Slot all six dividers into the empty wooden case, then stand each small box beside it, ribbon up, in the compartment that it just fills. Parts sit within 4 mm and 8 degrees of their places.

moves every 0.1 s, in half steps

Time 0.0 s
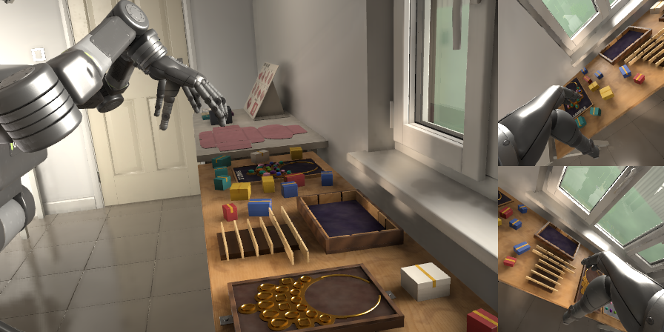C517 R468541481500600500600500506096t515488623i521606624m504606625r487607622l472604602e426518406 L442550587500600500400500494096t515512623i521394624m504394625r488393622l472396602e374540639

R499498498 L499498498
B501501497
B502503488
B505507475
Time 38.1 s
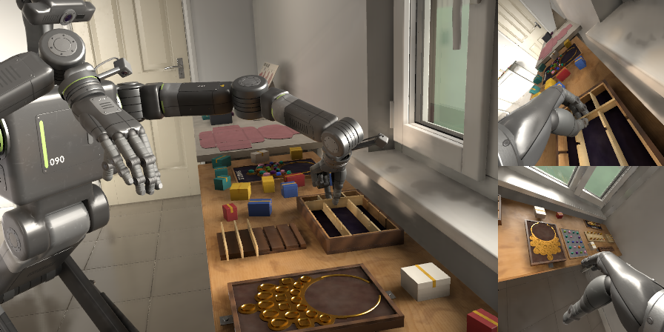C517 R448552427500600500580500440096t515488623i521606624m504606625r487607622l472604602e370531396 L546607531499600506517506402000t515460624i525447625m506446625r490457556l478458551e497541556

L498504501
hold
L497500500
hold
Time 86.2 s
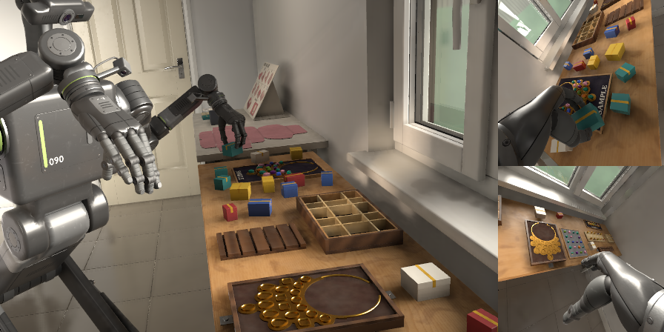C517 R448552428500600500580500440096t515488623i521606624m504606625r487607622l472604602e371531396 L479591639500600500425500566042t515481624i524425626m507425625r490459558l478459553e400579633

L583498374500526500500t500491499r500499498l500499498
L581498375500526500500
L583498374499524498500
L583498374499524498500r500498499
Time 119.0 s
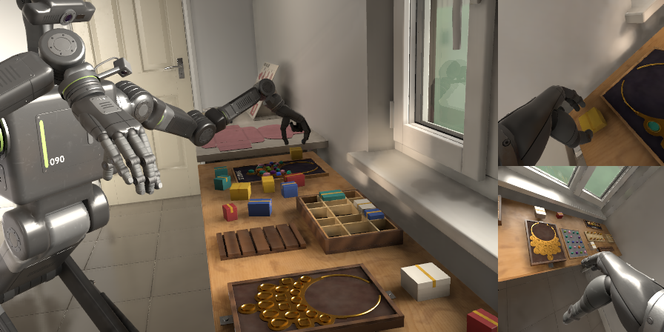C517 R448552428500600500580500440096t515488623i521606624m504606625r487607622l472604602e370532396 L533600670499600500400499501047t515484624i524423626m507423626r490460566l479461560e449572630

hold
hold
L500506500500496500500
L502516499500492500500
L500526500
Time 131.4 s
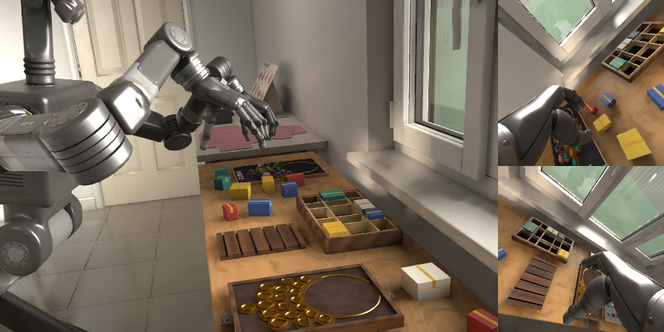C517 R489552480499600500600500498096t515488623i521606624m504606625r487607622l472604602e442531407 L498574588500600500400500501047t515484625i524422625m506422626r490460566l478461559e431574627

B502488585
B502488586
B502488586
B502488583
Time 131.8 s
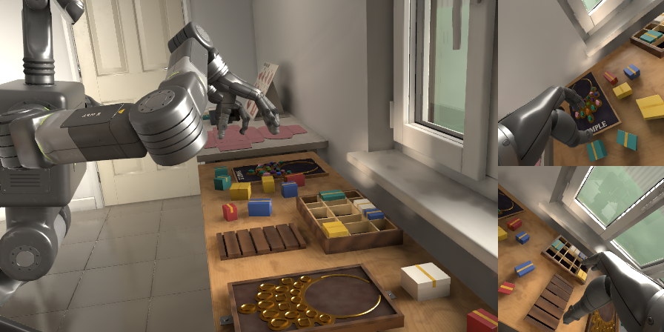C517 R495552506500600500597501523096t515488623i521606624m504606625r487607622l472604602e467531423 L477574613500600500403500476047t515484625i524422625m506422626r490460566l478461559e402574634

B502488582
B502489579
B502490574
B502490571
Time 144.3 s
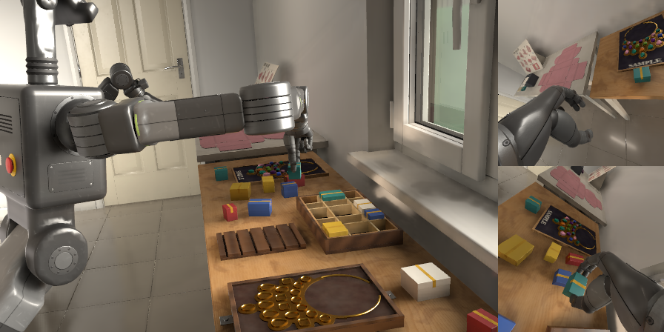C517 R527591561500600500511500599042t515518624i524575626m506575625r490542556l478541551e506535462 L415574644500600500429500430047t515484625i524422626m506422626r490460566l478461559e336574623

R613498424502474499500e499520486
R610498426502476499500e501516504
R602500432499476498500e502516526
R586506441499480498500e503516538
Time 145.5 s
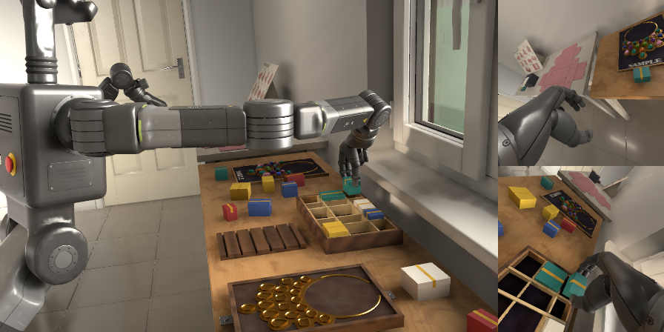C517 R559597540500600500487500599042t515518624i524575626m506575625r490542556l478541551e506543468 L415574644500600500429500430047t515484625i524422625m506422626r490460566l478461559e336574622

hold
hold
R497498500
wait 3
R497496500t502509498i500495499r500501500l500501500
R496496501
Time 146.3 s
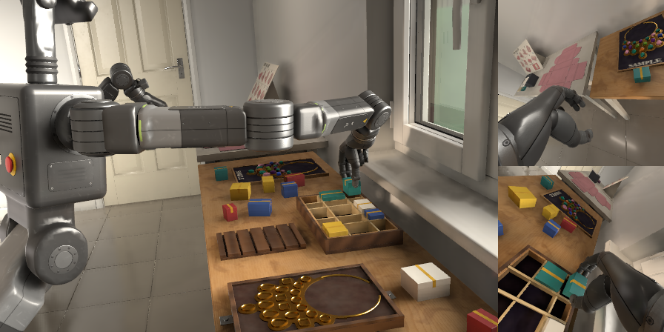C517 R559597540500600500487500599042t515518624i524575626m506575625r490542556l478541551e506543468 L415574644500600500429500430047t515484625i524422626m506422626r490460566l478461559e336574622

hold
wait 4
Rt500509499
hold
hold
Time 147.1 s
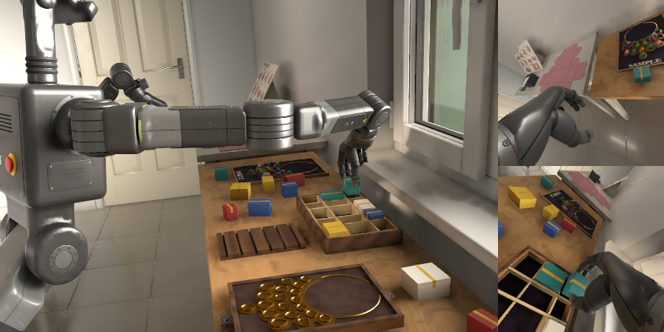C517 R559597540500600500487500599042t516518624i524575625m506575625r490543556l478542551e506543468 L415574644500600500429500430047t515484625i524422625m506422626r490460566l478461559e336574622

R499498498
R499500496501498502500
R499502496
R498504497
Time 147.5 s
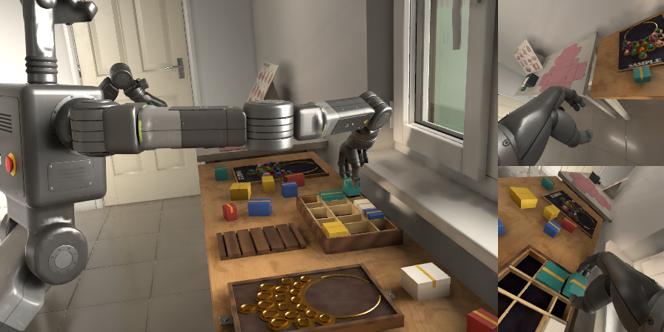C517 R559598539499600500486500599042t516518624i524575625m506575625r490543556l478542551e506543468 L415574644500600500429500430047t515484625i524422625m506422626r490460566l478461559e336574622

R497504500
R497504500
R499506498
R499508498
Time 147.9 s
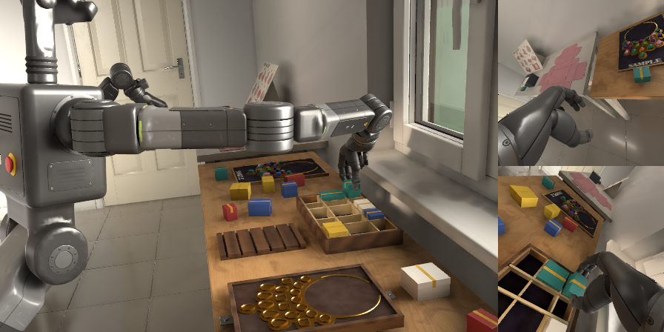C517 R559599539499600500486500599042t516518624i524575625m506575625r490543556l478542551e506544468 L415574644500600500429500430047t515484625i524422625m506422626r490460566l478461559e336574622

R497510500
R497510500
R497508500
R499508498
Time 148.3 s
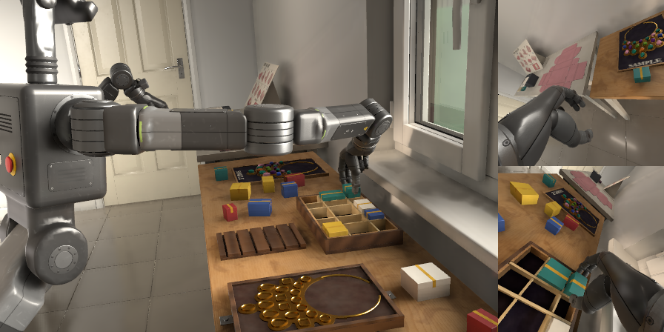C517 R559602539499600500486500599042t516518624i524575625m506575625r490543556l478542551e506545468 L415574644500600500429500430047t515484625i524422625m506422626r490460566l478461559e336574622

R497508500
R497510500
R497508500
R499504498
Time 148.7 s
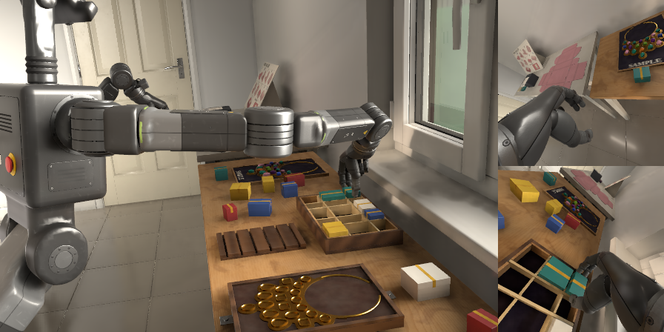C517 R559604539499600500486500599042t516518624i524575625m506575625r490543556l478542551e505546469 L415574644500600500429500430047t515484625i524422625m506422626r490460566l478461559e336574622

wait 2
R497498500
hold
Rt500504500i500498500m500498500
R499496498t500501500i500501500m500500501
Rt500499500m500501500
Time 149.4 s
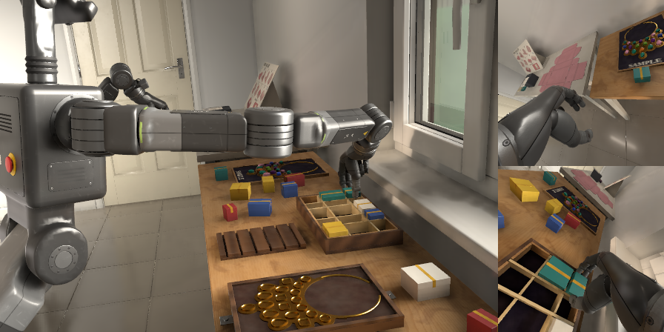C517 R559604539499600500486500599043t516517624i524575625m507575625r490543556l478542551e505546469 L415574644500600500429500430047t515484625i524422625m506422626r490460566l478461559e336574622

Rt500499500i500502500m500502500
R497494500t500498500i500502500m500503500
R497490500t500497500i500503500m500503500
R497474500t500498500i500503500
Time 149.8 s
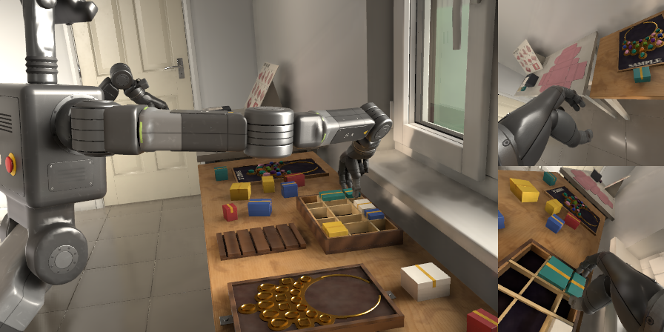C517 R559604539499600500486500599048t515515624i524578625m507578625r490543556l478542551e505546469 L415574644500600500429500430047t515484625i524422626m506422626r490460566l478461559e336574622

R496452501r500498504l500500503
R477442519m500501500r500499504l501498505e503470490
R443448550r500498507l501497506e502470486
R413468577l501498504e501478494
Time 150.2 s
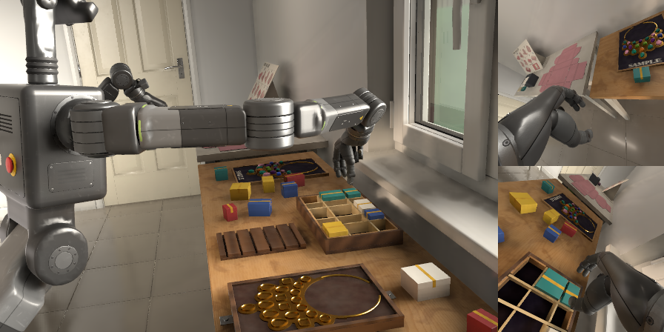C517 R554595544499600500486500599051t515514624i524579625m507579625r490541561l478540556e506541466 L415574644500600500429500430047t515484625i524422625m506422626r490460566l478461559e336574623

R398484591r500499505e499486506
R392492595r500500502l500500502e501488524
R389498595r500500502e499490533
R393496594e499488546
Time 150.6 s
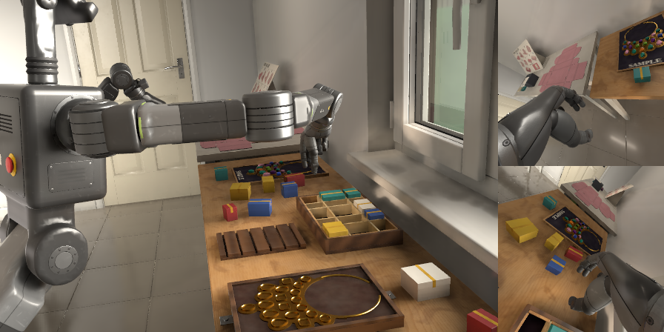C517 R533593563500600500486500599051t515514624i524579625m507580625r490540565l478539559e506538470 L415573645500600500429500430047t515484625i524422625m506422626r490460566l478461559e336574623

R393500594l501500501e496488555
R393498594e493486565
R393496594e489486576
R392498595e483486585
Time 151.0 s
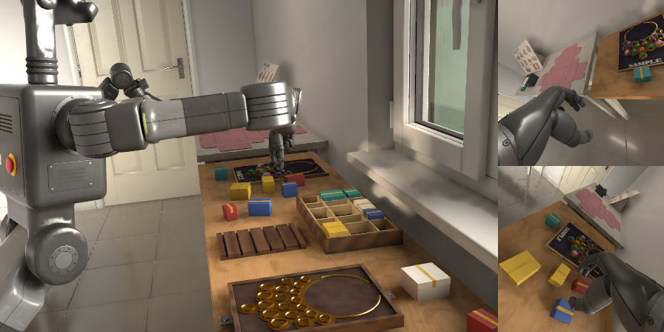C517 R511593583499600500486500599051t515514624i524579625m507580625r490540566l479539560e505535483 L415574645500600500429500430047t515484625i524422625m506422626r490460566l478461559e336574623

R393496594e478488591
R395498593502500499500e472488593
R393498594e463488597
R395498593e454490599
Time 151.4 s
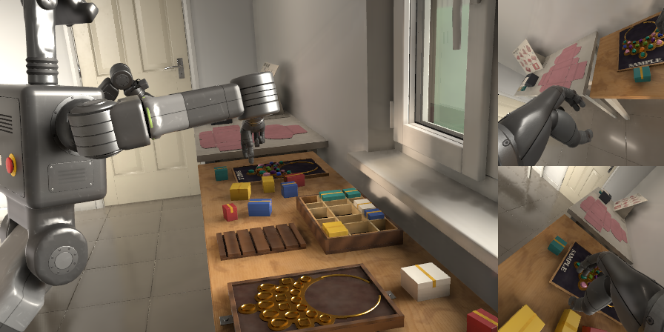C517 R492593600500600500486500599051t515514624i524579625m507580625r490540566l479539560e499532502 L414574645500600500429500430047t515484625i524422625m506422626r490460566l478461559e336574623

R395498590e445494601
R404506581
R421514568
R446522548
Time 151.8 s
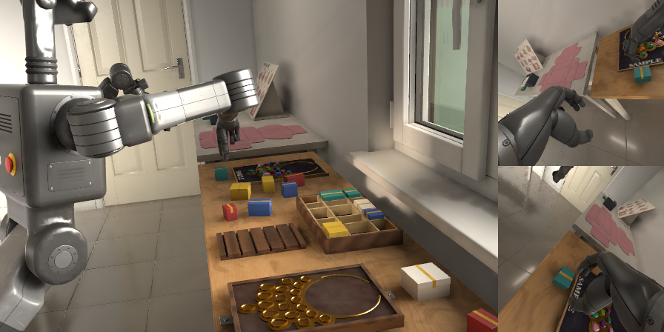C517 R470595620500600500486500599051t515514624i524580625m507580625r490540566l479539560e488533520 L414574645500600500429500430047t515484625i524422625m506422626r490460566l478461559e336574623

R467524527
R486522511
R496514501
R499506498
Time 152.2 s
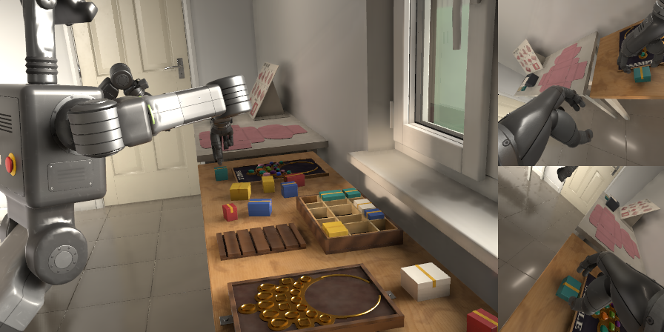C517 R466599624500600500486500599051t515514624i524580625m507580625r490540566l479539560e485536525 L414574645500600500429500430047t515484625i524422625m506422626r490460566l478461559e336574623

hold
R500500497
hold
hold
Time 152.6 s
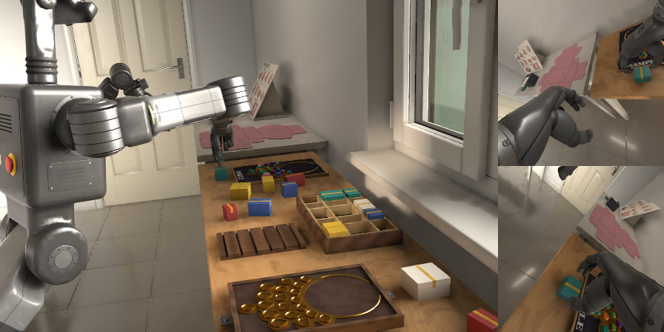C517 R466600624500600500486500599051t515514624i524580625m507580625r490540566l479539560e485536525 L414574645500600500429500430047t515484625i524422625m506422626r490460566l478461559e336574623

hold
hold
hold
R501496494
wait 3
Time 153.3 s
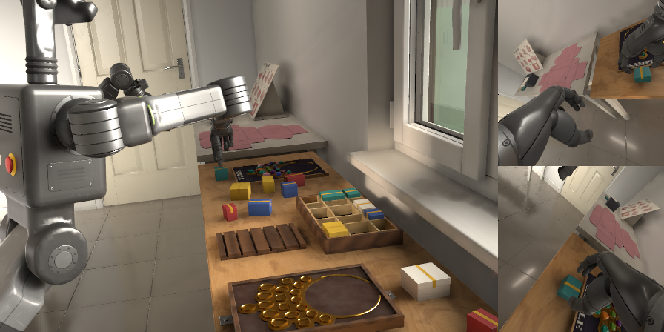C517 R466600624500600500486500599051t515514624i524580625m507580625r490540566l479539560e485536525 L414574645500600500429500430047t515484625i524422625m506422626r490460566l478461559e336574623

R502508499
R502518499
R500528497e495512506
R500528497t500503500i499497500m500497500
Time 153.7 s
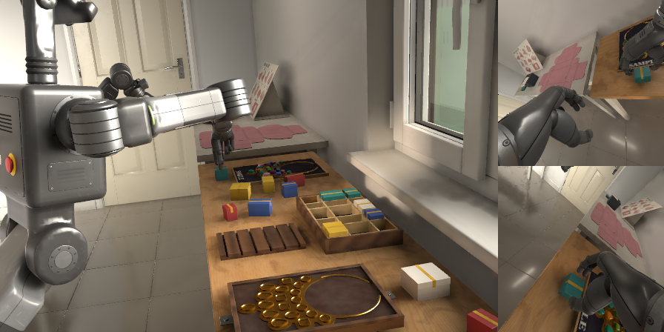C517 R466604624500600500486500599051t515514624i524579625m507580625r490540566l479539560e485538525 L414574645500600500429500430047t515484625i524422625m506422626r490460566l478461559e336574623

R500522497t500505500i499495500m500495500
R499516496i500495500m500495500
R499508496t499504500i500495500m500495500
Rt500501500i500499500m500499500
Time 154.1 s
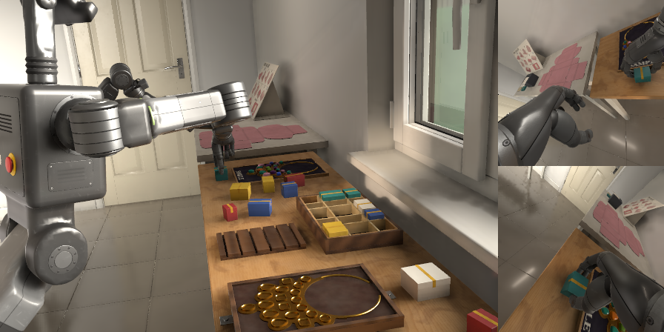C517 R466607624500600500486500599044t515517624i524575625m507575626r490540566l479539560e484540525 L414574645500600500429500430047t515484625i524422625m506422626r490460566l478461559e336574623

Rt500506499i500498499m500497499r500500498l500500499
Rt501509499i500497500m500497499r500500497l500500497
Ri500496500
R500488497t501509499i499495500m499495499r500500497l501500497
R499468498i499495499r500500497
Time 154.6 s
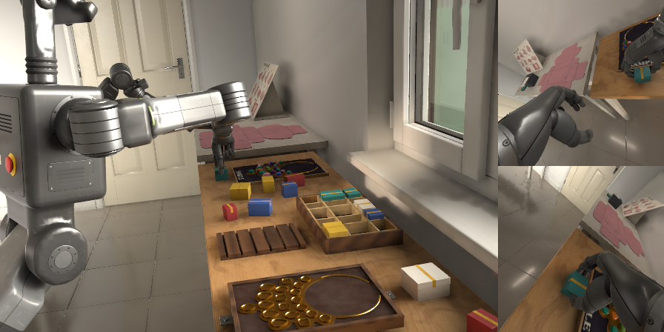C517 R466607624500600500486500599042t515518624i524575626m507575625r490540563l479539557e485539525 L414574645500600500429500430047t515484625i524422625m506422626r490460566l478461559e336574623

R506440491l501501498
R518412474r500500497l500500498
R539418446e539448446
R563452414r500501497l500500498e555464419
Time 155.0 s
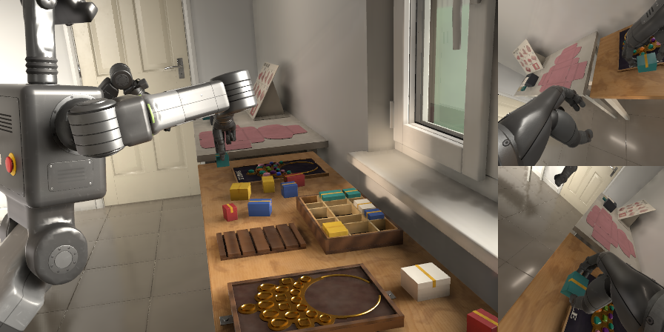C517 R470593619500600501486499599042t516518624i523575625m506574625r490540560l479540554e489531519 L414574645500600500429500430047t515484625i524422625m506422626r490460566l478461559e336574623

R579486392e562486399
R586496384e558498390
R586498384t500509499r500501498l500501498
R584498385
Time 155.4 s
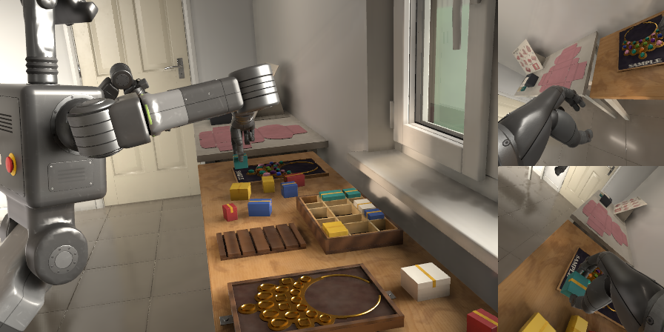C517 R485591600500600501486499599042t516518624i523574625m506574625r490541558l479540553e501529496 L415574645500600500429500430047t515484625i524422625m506422626r490460566l478461559e336574622

R583500384
R584498385r499502499l500501499e521512390
R584498385e511508394
R584498385e504510398
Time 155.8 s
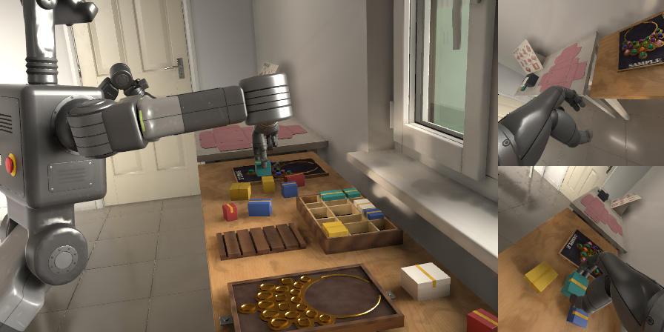C517 R504591573500600501486499599042t515518624i523574625m506574625r490543556l478542551e506532472 L414574645500600500429500430047t515484625i524422626m506422626r490460566l478461559e336574623

R583498386e497514402
R584498385e491512407
R582500389497502500500
R577500398
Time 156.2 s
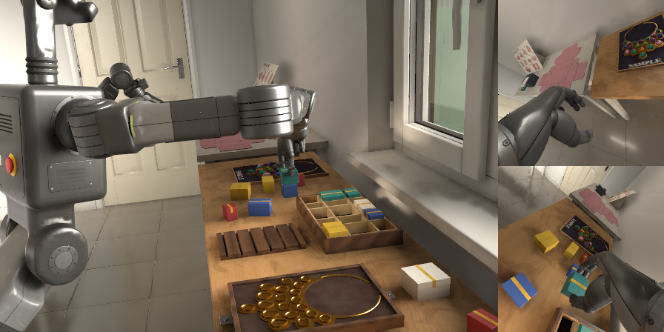C517 R521591550500600501486499599042t515518624i523574625m506574625r489543556l478542551e504534453 L415573644500600500429500430047t515484625i524422625m506422626r490460566l478461559e336574623

R563508414
R547512435500500500500
R527516460
R512518483
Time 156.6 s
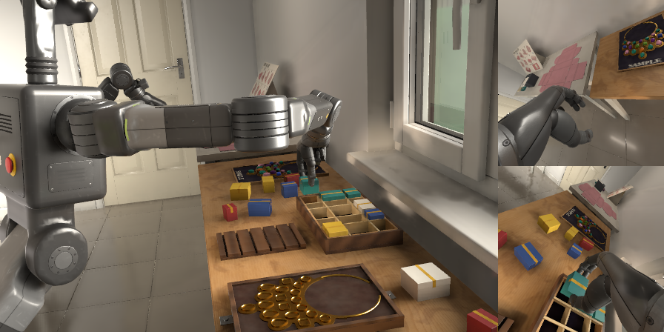C517 R531594536500600500486500599042t515518624i523574625m506574625r489543556l478542551e502537444 L415574644500600500429500430047t515484625i524422625m506422626r490460566l478461559e336574623

R502516496
R497512502
R496506501
R497504500
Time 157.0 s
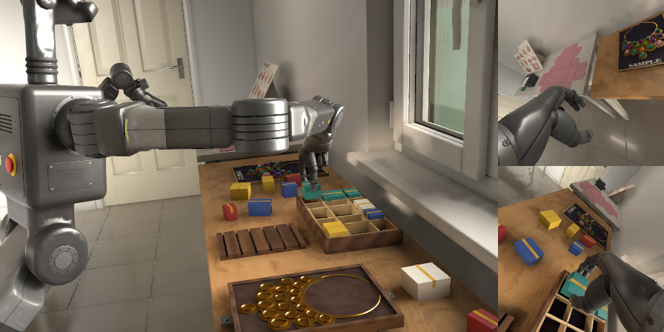C517 R532597536500600500486500599042t515518624i523574625m506574625r489543556l478542551e502538445 L415574644500600500429500430047t515484625i524422625m506422626r490460566l478461559e336574623

hold
hold
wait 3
R497498502
hold
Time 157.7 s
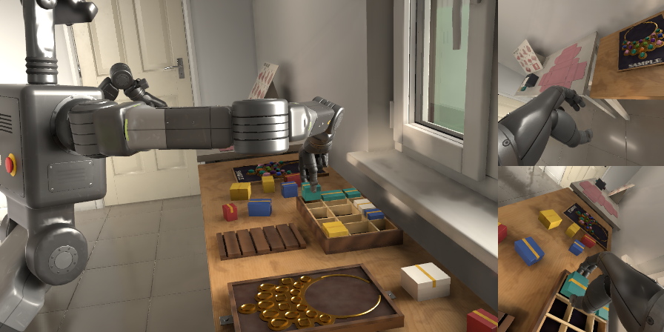C517 R532597536500600500487500599042t515518624i523574625m506574625r489543556l478542551e502538445 L415574644500600500429500430047t515484625i524422625m506422626r490460566l478461559e336574623

hold
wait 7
R498498497
R498500497499498498500
R499502498
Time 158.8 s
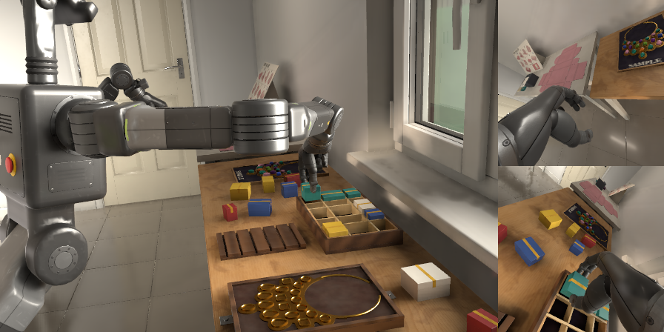C517 R532597536500600500486500599042t515518624i523574625m506574625r489543556l478542551e502539445 L415574644500600500429500430047t515484625i524422625m506422626r490460566l478461559e336574623

R499506498
R499506498
R499506498
R497506500
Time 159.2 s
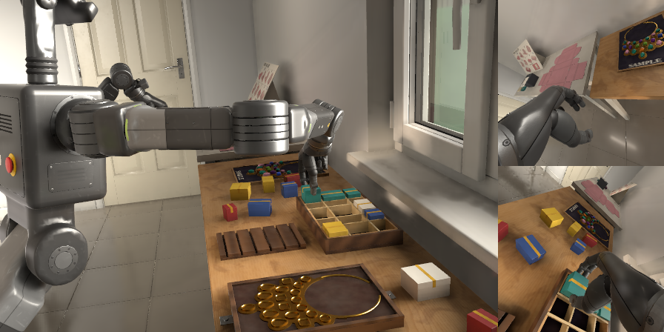C517 R532599536501600499486501599042t515518624i523574625m506574625r489543556l478542551e502539445 L415574644500600500429500430047t515484625i524422625m506422626r490460566l478461559e336574623

R497508500
R497510500
R499510498
R499510498
